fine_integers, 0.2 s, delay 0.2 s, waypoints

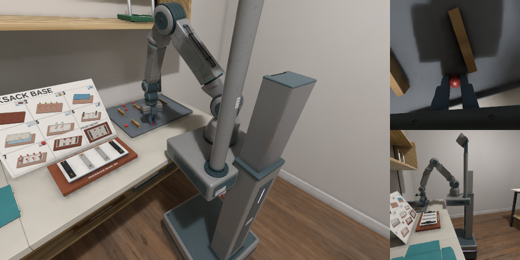R 463 148 20, -1 0 -100, -9 -100 0, 16. Base. Camera -375 513 593, 64 -53 -56, -59 -80 8
46263,14816,1976,31356,-1349,-96,1590,0,0,0

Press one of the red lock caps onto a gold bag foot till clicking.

46318,14917,3863,31405,-1343,-10,0,-12,2,4
